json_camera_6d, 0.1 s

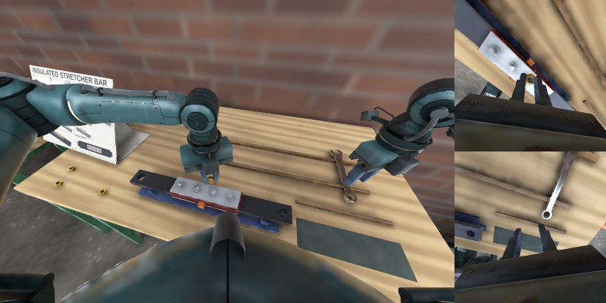R 330 69 387, 0 69 72, 97 -18 18, 34. L -46 73 415, 0 69 72, 95 -22 21, 18. Base. Head 0 46. Camera 453, 0 -70 -72
{"right": {"position": [0.330, 0.069, 0.387], "rotation": [-0.255, -0.696, 0.671, 0.967, -0.183, 0.178], "gripper": 0.034}, "left": {"position": [-0.046, 0.073, 0.415], "rotation": [-0.309, -0.686, 0.658, 0.951, -0.224, 0.213], "gripper": 0.018}, "base": [0.000, 0.000, 0.000], "head": [0.002, 0.801]}

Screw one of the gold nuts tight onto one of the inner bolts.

{"right": {"position": [0.330, 0.069, 0.387], "rotation": [-0.255, -0.696, 0.672, 0.967, -0.182, 0.178], "gripper": 0.034}, "left": {"position": [-0.045, 0.076, 0.414], "rotation": [-0.309, -0.687, 0.658, 0.951, -0.223, 0.214], "gripper": 0.000}, "base": [0.000, 0.000, 0.000], "head": [0.003, 0.800]}
